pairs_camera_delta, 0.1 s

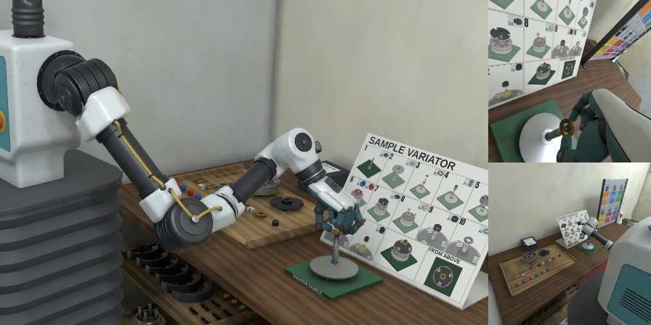R 208 162 1575, -2 95 31, 92 14 -36, 14, tips 17 26 107, 18 65 109, 6 45 65, -10 42 58, -22 41 53. Base. Camera 761, 4 -95 -32

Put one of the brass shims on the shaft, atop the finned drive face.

position x=+0 y=+14 z=+5 rotation rx=+1.1 ry=+0.3 rz=-0.8 grip=-14 thumb thumb_x=+0 thumb_y=+2 thumb_z=-2 index index_x=+1 index_y=-6 index_z=-2 middle middle_x=+0 middle_y=+0 middle_z=+0 ring ring_x=+0 ring_y=+0 ring_z=+0 little little_x=+0 little_y=+0 little_z=+0 | base forward=+0 left=+0 turn_left=+0.0
